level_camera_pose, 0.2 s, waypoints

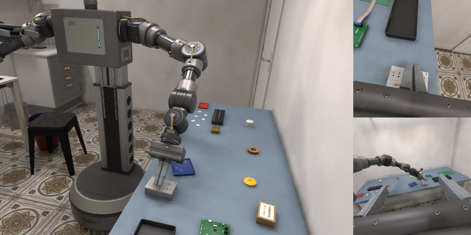R -592 110 992, 92 7 -39, -38 -10 -92, 110. L -36 491 612, -24 68 -69, -95 0 33, 2. Camera 549, 2 40 91, 100 -4 0
R352528498592507461462490408110 L491623403476568431405500533002

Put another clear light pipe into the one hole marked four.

R352527498592507461462489408110 L492624407475563427405500533000
